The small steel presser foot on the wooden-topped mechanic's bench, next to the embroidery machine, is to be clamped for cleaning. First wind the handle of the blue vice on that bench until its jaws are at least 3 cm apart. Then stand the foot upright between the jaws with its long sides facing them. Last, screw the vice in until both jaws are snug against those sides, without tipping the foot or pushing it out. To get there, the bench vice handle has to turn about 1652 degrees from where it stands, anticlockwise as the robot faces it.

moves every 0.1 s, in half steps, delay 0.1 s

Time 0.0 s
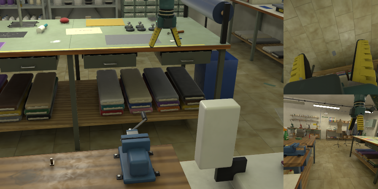C524 R526600594500600500401500485092e490543659

hold
B504500500
B513500500
B525500500
B537500500
B548500500
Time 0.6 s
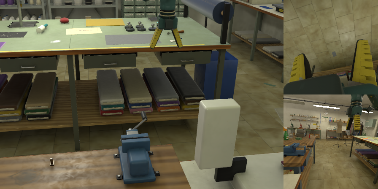C524 R527600587500600500401500485092e491543654

B556500501
B561500501
B564500500
B564500500
B561500500
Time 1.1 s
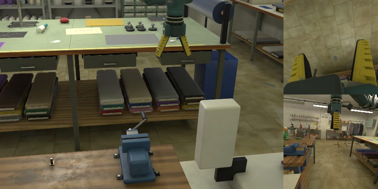C524 R532600555500600500401500485092e495543624

B555500501
B547500501
B537500500
B525500500
B512500500
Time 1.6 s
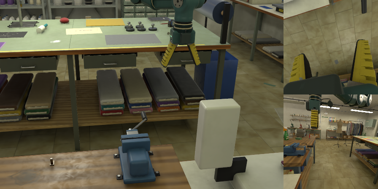C524 R536600529500600500401500485092e500543596

hold
hold
hold
hold
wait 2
R500506500
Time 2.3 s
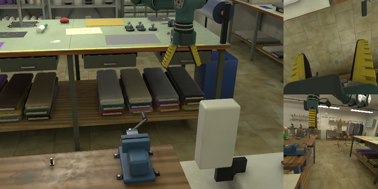C524 R537600528500600500401500485092e500543593

R500514500e500514500
R500522500e500524500
R500530500e500532500
R500536500e500536500
R500544500e500540500
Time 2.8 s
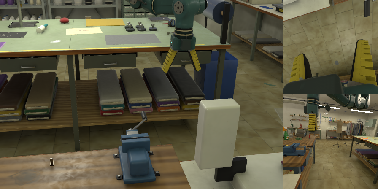C524 R537605528500600500401500485092e500547593

R500550500e500542500
R500544500e500542500
R500542500e500542500
R500540500e500542500
R500542500e500542500
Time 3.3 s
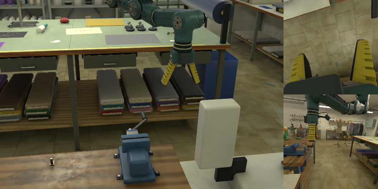C524 R537618528500600500401500485092e500559593

R500542500e500542500
R500540500e500540500
R500538500e500538500
R500536500e500538500
R500538500e500538500
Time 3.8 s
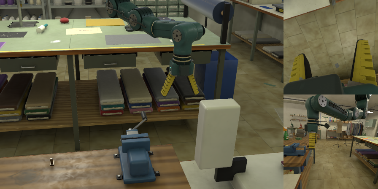C524 R537629528500600500401500485092e500570593

R500538500e500538500
R500538500e500538500
R500538500e500538500
R500538500e500538500
R500538500e500538500
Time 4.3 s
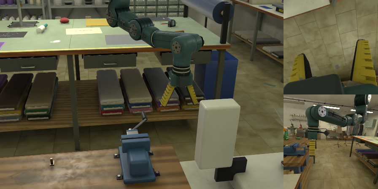C524 R537639528500600500401500485092e500580593

R500536500e500538500
R500536500e500536500
R500536500e500534500
R500532500e500534500
R500534500e500536500
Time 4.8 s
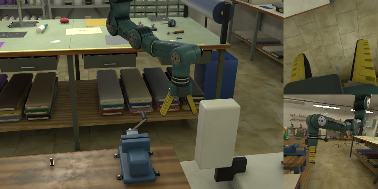C524 R537649528500600500401500485092e500590593

R500538500e500536500
R500536502e500534500
R500530500e500532500
R500530500e500532500
R500532500e500532500
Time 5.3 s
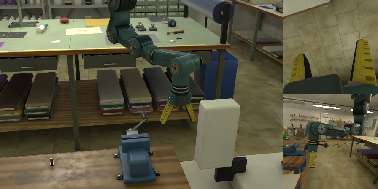C524 R537658528500600500401500485092e500599593

R500532500e500532500
R500532500e500532500
R500532500e500532500
R500530500e500532500
R500524500e500530500
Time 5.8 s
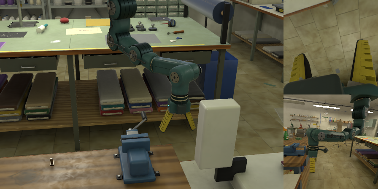C524 R537667528500600500401500485092e500608593

R500514500e500524500
R500506500
Re502504498
R500502500
hold
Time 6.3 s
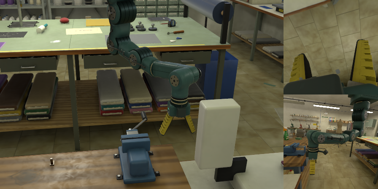C524 R537669528500600500401500485092e500613593

hold
R472482500484500498500
R442462502469500494500
R426454506463500495500e432520576
R431452499461500495500
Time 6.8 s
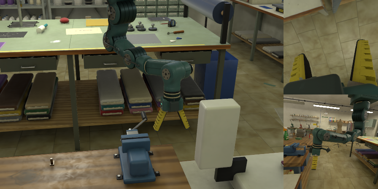C524 R529664528503599485401500485092e494615600

R433450499461500495500
R430450502461500495500
R432452501461500493500
R431452499461500493500
R429452500461500495500
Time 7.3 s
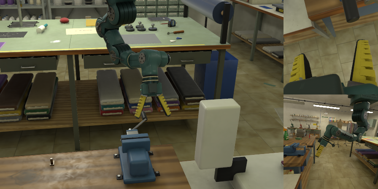C524 R510651528508587451401501484092e476617620

R430452502461500495500
R432450501461500495500
R436452501463500495500
R460472502475500497500
R486492500
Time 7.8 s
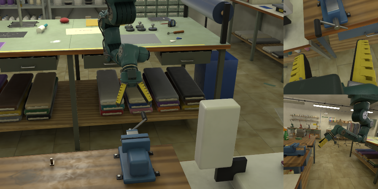C524 R493638529513565425401500484092e467621640

hold
hold
hold
R500500500
R514502486500500500460
R537504463500502500460
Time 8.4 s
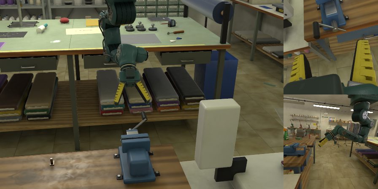C524 R492638529513564424401500484092e466622642

R551506442500502500460
R544508439500500500460
R528514444500500500461
R517516447
R509514460
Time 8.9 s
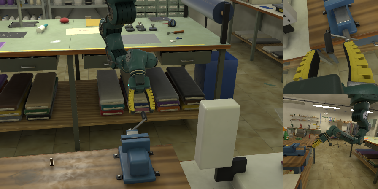C524 R502640516512564424401500485047e473626627

R501506482
R498502498
Re507530489
Re507530489
Re505520489
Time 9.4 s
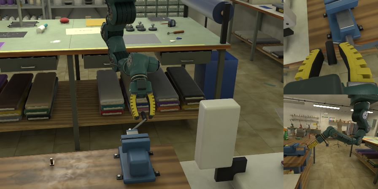C524 R503642511512564424401500485036e476628622

Re503508494
hold
hold
R500500500500500500464
hold
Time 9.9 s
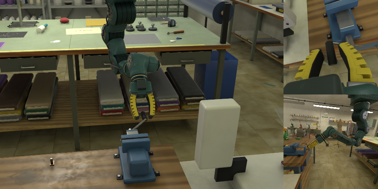C524 R503642510512564424401500485036e476630622

hold
hold
hold
hold
R508512499
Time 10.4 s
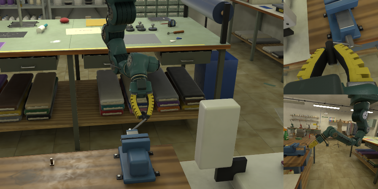C524 R503642511512564424401500485012e476630622

R520532501
R525562503502500500500
R518590501
R492604497
R461600493
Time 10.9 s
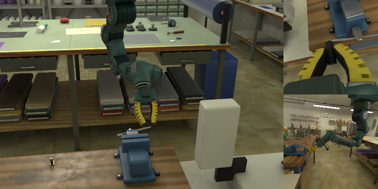C524 R507653511511564424401499485012e475632623

R432582489
R409554486
R397520486
R393488483
R405452485
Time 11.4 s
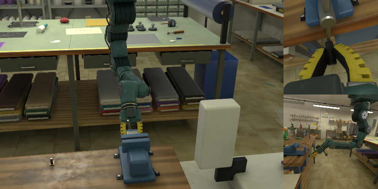C524 R491671509512565425401500484013e476634626

R421422487
R450400489
R485388494
R522390497
R555406502
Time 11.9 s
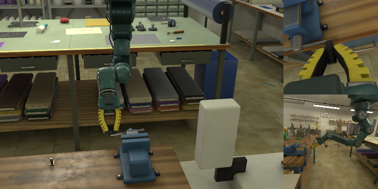C524 R473653506511565425401499484013e478631622

R584428506
R600460510
R609494511
R607528511
R590560512
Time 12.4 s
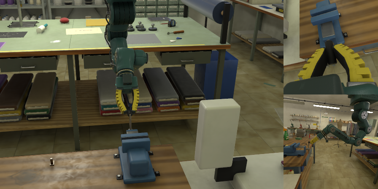C524 R492636509511564424401498485013e477629621

R570586508
R537602505
R504610501
R469602496
R436588493
